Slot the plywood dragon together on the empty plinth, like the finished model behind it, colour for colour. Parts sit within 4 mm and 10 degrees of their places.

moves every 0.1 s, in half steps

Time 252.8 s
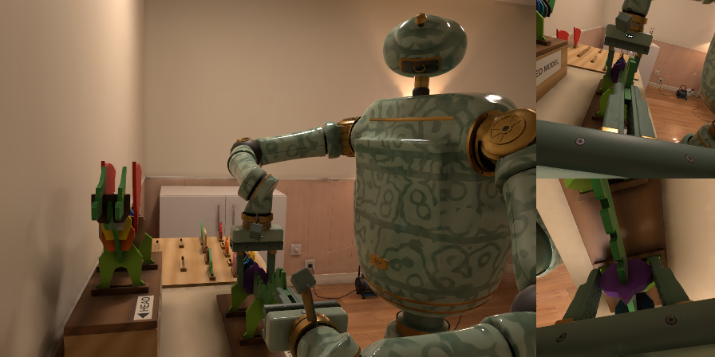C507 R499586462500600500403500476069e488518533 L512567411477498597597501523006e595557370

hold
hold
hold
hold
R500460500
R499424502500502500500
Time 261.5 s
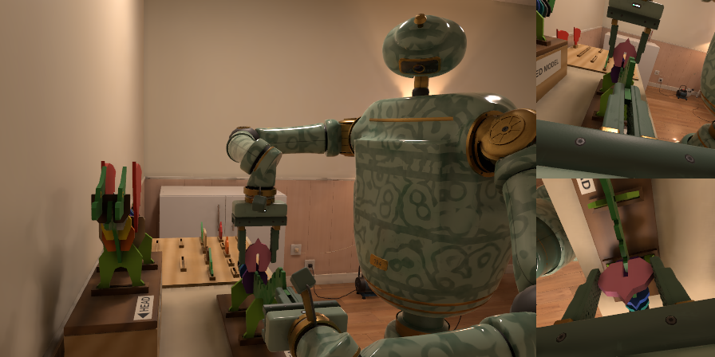C507 R500571457500600499403500476057e486510528 L512567411477498597597501523006e595557370

hold
R502502500500500498500
R503506497498502499500
R504518499
R502528501
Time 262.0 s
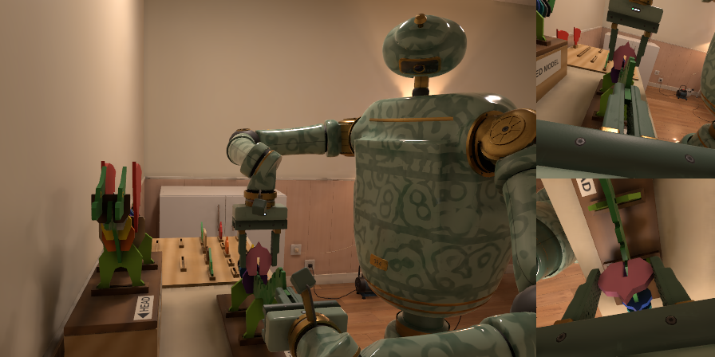C507 R500574456501600498403500477057e487511528 L512567411477498597597501523006e595557370

R500526502
R502516501
R500512500
R498512500
R498522500
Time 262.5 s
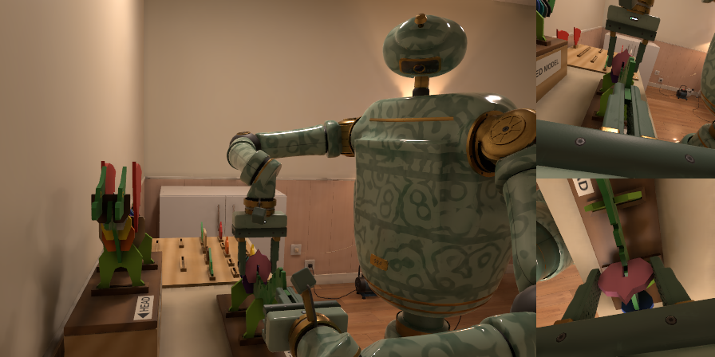C507 R500577456501600498403500477057e487514528 L512567411477498597597501523006e595557370

R500530500
R500532502
R500532502
R500530502
R502528500
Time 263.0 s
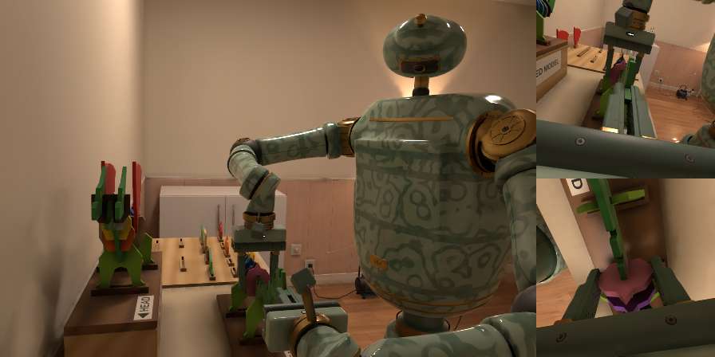C507 R500585456501600498403500477057e488518528 L512567411477498597597501523006e595557370

R502520501
hold
hold
R500504502
R500500502500500500515
hold
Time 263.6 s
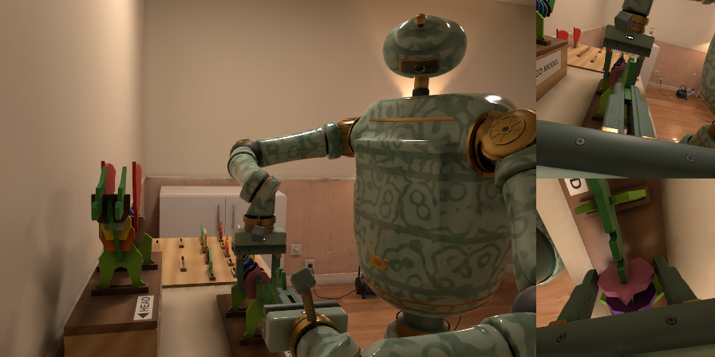C507 R500586456500600498403500477072e488519528 L512567411477498597597501523006e595557370

hold
hold
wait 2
R500458500
R499422504
R488418529500508500500
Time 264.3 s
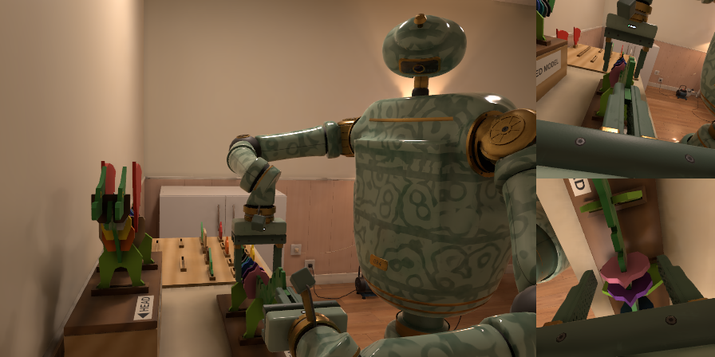C507 R500578457500600498403500477072e487514529 L512567411477498597597501523006e595557370

R477440561502518500500
R467462586501524498500e501484590
R463476597500526500500
R463490603500528500500
R463496603502530500503
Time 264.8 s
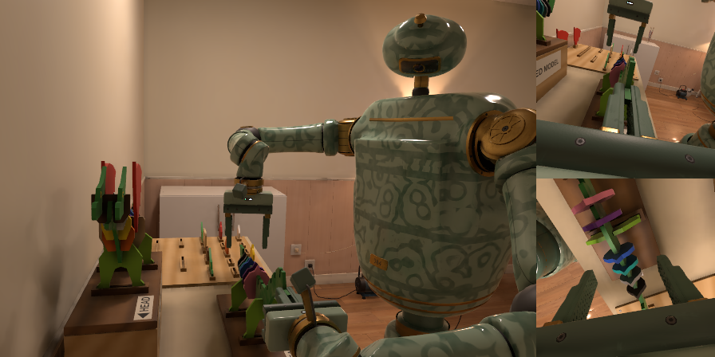C507 R492569478500600497400500498072e488509552 L512567411477498597597501523006e595557370

R463502603502530500500
R465504603502528500500
R467506604502528500500
R467508604502530500500
R469508604502530500500
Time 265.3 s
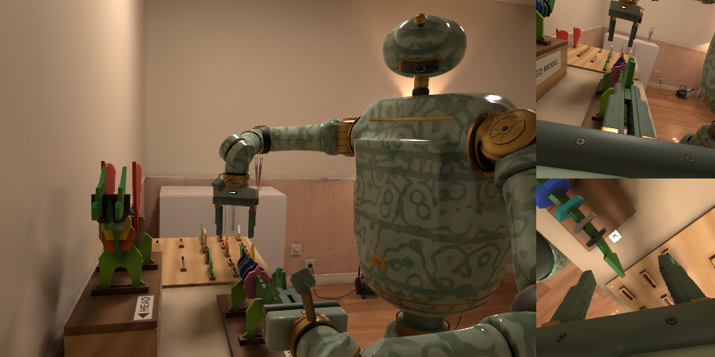C507 R483570506500600498403501525075e499508577 L512567411477498597597501523006e595557370

R469508604500528500500
R472510605500528500500
R472512605502530500500
R473512605502530500500
R473512605502528501500
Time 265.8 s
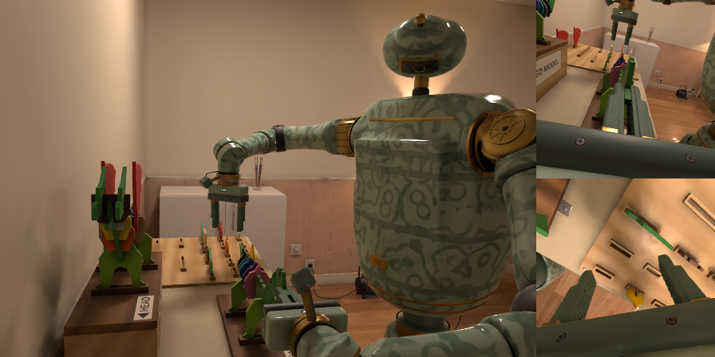C507 R475573533500600498413501549075e514507594 L512567411477498597597501523006e595557370

R476512606502528501500
R478512606500528500500
R478512606500530500500
R478512606502530501500
R478512606502528501500
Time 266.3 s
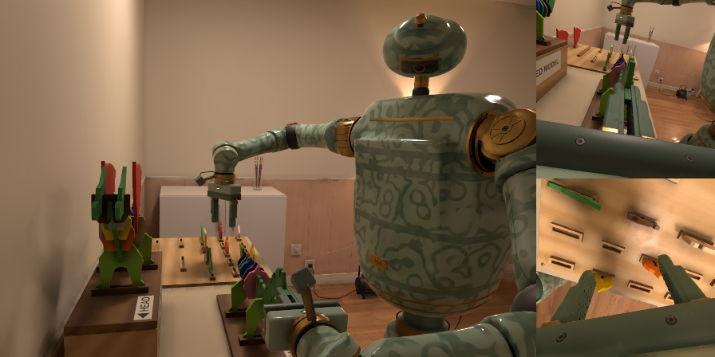C507 R469576561500600499429501571075e527504603 L512567411477498597597501523006e595557370

R478512606500528500500
R480512607500530500500
R482512607502530500500
R482512607502528501500
R484514607502528501500
